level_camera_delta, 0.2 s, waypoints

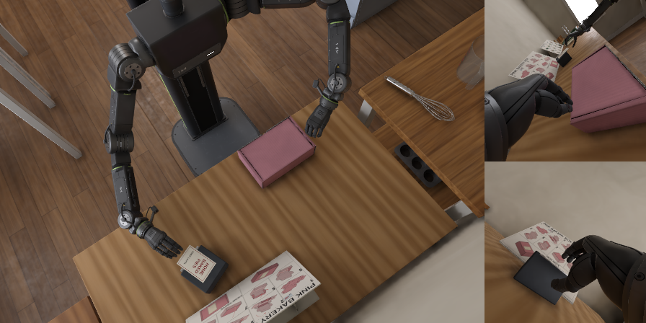R -336 1262 188, 71 53 -47, 44 -85 -29, 44, tips 13 11 105, 18 67 106, 3 68 105, -11 68 102, -23 70 92. L 141 1210 590, -15 97 -20, 58 25 77, 0, tips 12 -37 104, 18 -45 105, 3 -42 105, -11 -42 102, -23 -44 92. Base. Camera 2122, -8 93 37, 100 9 0

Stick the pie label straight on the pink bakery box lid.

R511500492500500500492t500505500i500496500m500496500r500496500l500496500 L500500500500500500500t500496499i500502499m500502499r500500500l500499500 B500500500
